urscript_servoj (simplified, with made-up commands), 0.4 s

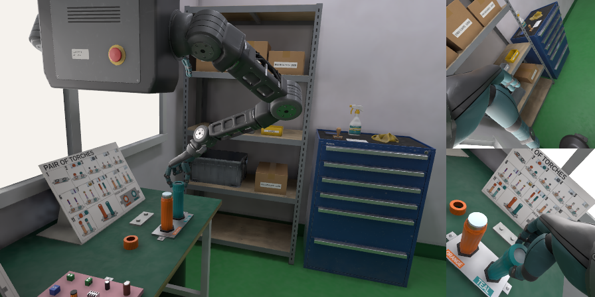R joints 50 45 -100 109 76 -36 -45, 290 -62 155, -1 -1 -100, -21 98 0, 39, tips 15 17 124, 24 71 125, 6 72 125, -10 43 56. L joints 62 -5 -6 73 19 -101 -18, 681 99 588, 0 1 -100, -82 58 0, 96, tips 15 12 123, 21 -106 124, 4 -106 125, -13 -107 122. Torso joints 553. Base. Camera -742 -505 563, 94 24 -22, 26 -97 4
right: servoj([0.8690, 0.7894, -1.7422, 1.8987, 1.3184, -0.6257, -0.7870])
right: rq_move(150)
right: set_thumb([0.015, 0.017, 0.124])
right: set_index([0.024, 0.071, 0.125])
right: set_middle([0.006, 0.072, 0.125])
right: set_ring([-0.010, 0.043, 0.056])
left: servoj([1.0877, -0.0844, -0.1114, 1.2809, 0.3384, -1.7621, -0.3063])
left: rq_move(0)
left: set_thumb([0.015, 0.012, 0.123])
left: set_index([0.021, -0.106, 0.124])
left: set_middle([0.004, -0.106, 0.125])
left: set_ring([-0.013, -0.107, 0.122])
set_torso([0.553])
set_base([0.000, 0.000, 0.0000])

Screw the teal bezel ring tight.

right: servoj([0.4684, 0.8623, -1.4351, 2.0519, 0.4558, -0.6546, 0.2234])
right: rq_move(189)
right: set_thumb([0.019, 0.054, 0.113])
right: set_index([0.022, 0.053, 0.120])
right: set_middle([0.005, 0.053, 0.118])
right: set_ring([-0.010, 0.042, 0.057])
left: servoj([1.0879, -0.0840, -0.1118, 1.2814, 0.3381, -1.7629, -0.3063])
set_base([0.000, 0.000, -0.0002])
